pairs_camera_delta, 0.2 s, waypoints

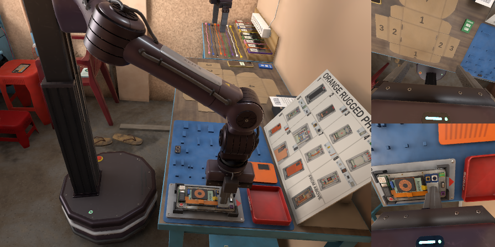R 101 200 692, -6 80 60, 100 7 1, 0. L 131 -393 1026, -6 80 60, 16 60 -78, 110. Base. Camera 607, 6 -80 -60

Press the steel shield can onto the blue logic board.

R: position x=+10 y=-15 z=+1 rotation rx=+0.2 ry=+5.0 rz=+4.2 grip=+40 | L: position x=+2 y=+1 z=-2 rotation rx=+0.1 ry=+0.0 rz=+0.1 | base forward=+0 left=+0 turn_left=+0.0
